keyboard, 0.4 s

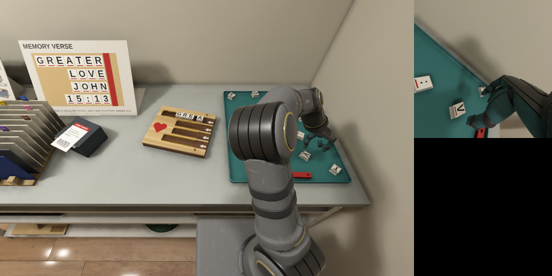R 375 552 381, -3 100 -5, 97 2 -23, 33, tips 12 8 105, 12 71 105, 6 36 62. Base. Head 0 53. Camera 633, 0 79 61, 100 0 0

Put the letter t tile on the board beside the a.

> d50 f14 s31 i2 e22 l2 x1
